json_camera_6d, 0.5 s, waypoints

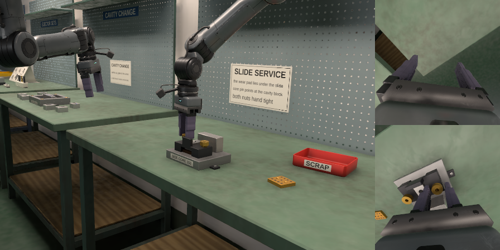R -3 27 1119, -3 98 20, -45 -19 87, 36. L -363 -133 1360, 13 95 28, -14 30 -94, 94. Base. Camera 336, 2 -98 -20
{"right": {"position": [-0.003, 0.027, 1.119], "rotation": [-0.892, 0.067, -0.447, -0.451, -0.190, 0.872], "gripper": 0.036}, "left": {"position": [-0.363, -0.133, 1.360], "rotation": [0.981, -0.084, -0.173, -0.141, 0.297, -0.944], "gripper": 0.094}, "base": [0.000, 0.000, 0.000]}

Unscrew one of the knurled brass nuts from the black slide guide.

{"right": {"position": [-0.003, 0.027, 1.119], "rotation": [-0.936, -0.098, 0.338, 0.350, -0.180, 0.919], "gripper": 0.036}, "left": {"position": [-0.363, -0.133, 1.360], "rotation": [0.981, -0.084, -0.173, -0.141, 0.297, -0.944], "gripper": 0.094}, "base": [0.001, 0.000, 0.001]}
